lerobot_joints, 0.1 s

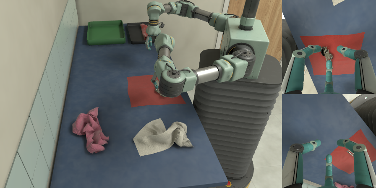R joints 93 36 -81 97 -131 126 77, 515 -185 149, 0 0 -100, -50 87 0, 50, tips 0 -33 147, 29 16 146, -28 16 146. L joints 91 43 -82 125 -125 119 87, 399 177 120, 0 0 -100, 71 71 0, 49, tips 0 33 147, 28 -16 147, -29 -16 147. Torso joints 338. Base. Camera 275 1252 874, 17 -78 -61, -98 -22 0
{"right_j1.pos": 93.0, "right_j2.pos": 36.3, "right_j3.pos": -80.5, "right_j4.pos": 97.0, "right_j5.pos": -130.7, "right_j6.pos": 125.6, "right_j7.pos": 77.1, "right_grip.pos": 35, "right_thumb_x.pos": 0.0, "right_thumb_y.pos": -33.4, "right_thumb_z.pos": 146.5, "right_index_x.pos": 28.5, "right_index_y.pos": 16.3, "right_index_z.pos": 146.5, "right_middle_x.pos": -28.4, "right_middle_y.pos": 16.3, "right_middle_z.pos": 146.2, "left_j1.pos": 91.2, "left_j2.pos": 43.5, "left_j3.pos": -81.9, "left_j4.pos": 125.2, "left_j5.pos": -125.0, "left_j6.pos": 119.3, "left_j7.pos": 86.7, "left_grip.pos": 35, "left_thumb_x.pos": 0.0, "left_thumb_y.pos": 32.7, "left_thumb_z.pos": 146.5, "left_index_x.pos": 28.0, "left_index_y.pos": -16.2, "left_index_z.pos": 146.9, "left_middle_x.pos": -28.7, "left_middle_y.pos": -16.0, "left_middle_z.pos": 147.1, "t1.pos": 338.2, "forward.pos": 0.0, "left.pos": 0.0, "turn_left.pos": 0.0}

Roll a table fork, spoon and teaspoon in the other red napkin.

{"right_j1.pos": 93.0, "right_j2.pos": 36.4, "right_j3.pos": -80.5, "right_j4.pos": 97.1, "right_j5.pos": -130.7, "right_j6.pos": 125.6, "right_j7.pos": 77.1, "right_grip.pos": 35, "right_thumb_x.pos": 0.0, "right_thumb_y.pos": -33.8, "right_thumb_z.pos": 146.6, "right_index_x.pos": 28.6, "right_index_y.pos": 16.3, "right_index_z.pos": 146.9, "right_middle_x.pos": -28.6, "right_middle_y.pos": 16.7, "right_middle_z.pos": 146.3, "left_j1.pos": 91.2, "left_j2.pos": 43.5, "left_j3.pos": -81.9, "left_j4.pos": 125.2, "left_j5.pos": -125.0, "left_j6.pos": 119.2, "left_j7.pos": 86.7, "left_grip.pos": 35, "left_thumb_x.pos": 0.0, "left_thumb_y.pos": 32.3, "left_thumb_z.pos": 146.5, "left_index_x.pos": 28.1, "left_index_y.pos": -16.2, "left_index_z.pos": 146.8, "left_middle_x.pos": -28.3, "left_middle_y.pos": -16.0, "left_middle_z.pos": 147.1, "t1.pos": 338.2, "forward.pos": -0.2, "left.pos": -1.3, "turn_left.pos": 0.2}
